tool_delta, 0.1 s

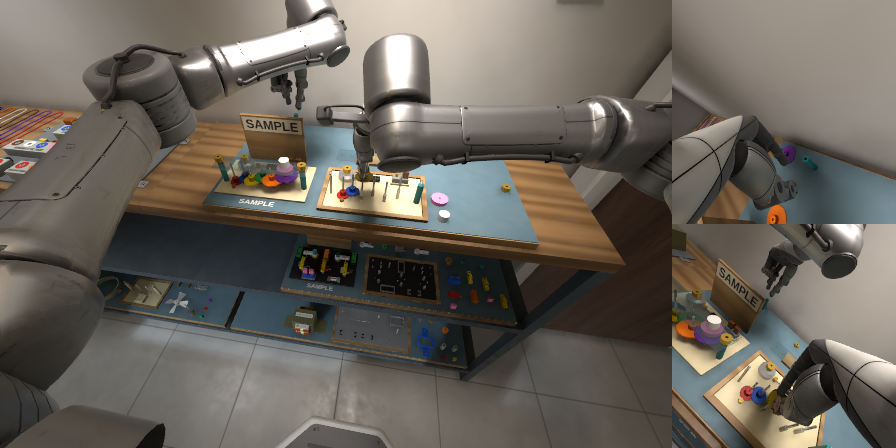R 53 330 451, 0 100 0, -1 0 100, 0, tips 17 40 134, 18 60 135, 7 49 68, -11 46 60. L -112 314 725, 1 100 -2, 72 -2 -69, 13, tips 15 -31 134, 17 -72 135, 7 -47 80, -11 -43 71. Base. Camera 1296, 0 74 68, 100 0 0

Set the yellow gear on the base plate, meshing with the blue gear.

R499500500500500500501t500505499i500495499m500499502r500499501 L506481514502501491499i500501500m500500500r500500500 B500500500
